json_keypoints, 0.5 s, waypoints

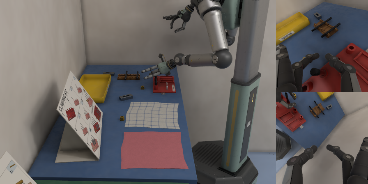R 429 6 1157, 50 33 -80, 86 -6 51, 24, tips 0 -22 145, 23 103 129, 0 20 147, -23 100 131. L 393 298 912, 79 16 -59, -2 -96 -29, 15, tips 0 18 144, 23 -97 134, 0 -15 145, -23 -99 132. Base. Camera -770 1794 1699, 59 -68 -43, -76 -65 -2
{"right": {"points": [369.3, -33.2, 1253.4, 409.7, 7.7, 1145.8, 447.8, 5.2, 1168.2], "thumb": [0.0, -22.2, 144.8], "index": [23.0, 102.6, 129.2], "middle": [0.0, 19.8, 146.7], "ring": [-23.0, 100.4, 131.2]}, "left": {"points": [298.0, 279.4, 983.2, 392.4, 281.7, 907.1, 393.1, 315.2, 917.2], "thumb": [0.0, 18.0, 144.1], "index": [23.0, -96.7, 134.3], "middle": [0.0, -14.8, 145.4], "ring": [-23.0, -98.9, 132.4]}, "base": [0.0, 0.0, 0.000]}

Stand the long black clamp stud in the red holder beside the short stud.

{"right": {"points": [369.7, -33.7, 1253.3, 409.9, 7.3, 1145.6, 448.3, 4.8, 1168.3], "thumb": [0.0, -21.7, 145.3], "index": [23.0, 102.7, 129.4], "middle": [0.0, 19.3, 146.8], "ring": [-23.0, 103.7, 127.9]}, "left": {"points": [426.8, 246.9, 1007.0, 472.1, 252.3, 894.2, 489.0, 284.5, 909.5], "thumb": [0.0, 19.2, 144.6], "index": [23.0, -102.8, 129.4], "middle": [0.0, -18.3, 147.3], "ring": [-23.0, -103.3, 128.1]}}
